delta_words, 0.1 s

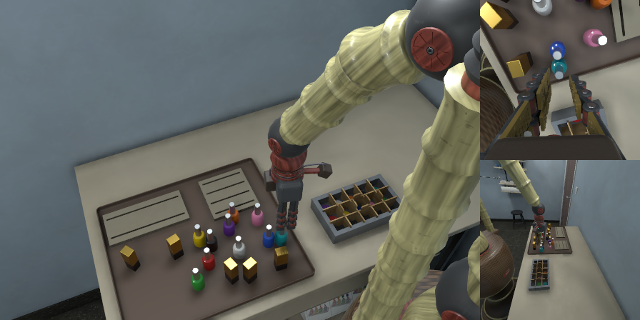R 75 896 587, 1 100 1, -11 0 99, 28. Base. Camera 1011, -3 76 65, 100 3 0

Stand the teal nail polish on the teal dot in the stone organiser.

R left 4 down 2 near 2 tipleft 1 B500500500
